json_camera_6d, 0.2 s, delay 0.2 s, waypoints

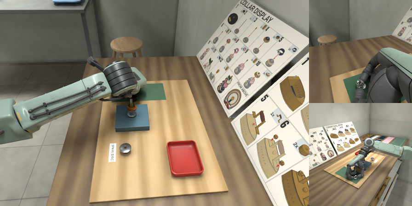R -123 -45 776, -43 41 80, 60 -54 60, 7, tips 23 37 128, 24 73 131, 8 52 82, -13 50 72. Camera 480, 3 -76 -65
{"arm": {"position": [-0.123, -0.045, 0.776], "rotation": [-0.680, -0.733, 0.014, 0.595, -0.540, 0.595], "gripper": 0.007, "thumb": [0.023, 0.037, 0.128], "index": [0.024, 0.073, 0.131], "middle": [0.008, 0.052, 0.082], "ring": [-0.013, 0.050, 0.072]}}

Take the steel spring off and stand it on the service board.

{"arm": {"position": [-0.123, -0.044, 0.776], "rotation": [-0.682, -0.731, 0.015, 0.594, -0.542, 0.595], "gripper": 0.018, "thumb": [0.023, 0.028, 0.130], "index": [0.023, 0.081, 0.131], "middle": [0.008, 0.052, 0.085], "ring": [-0.013, 0.049, 0.075]}}
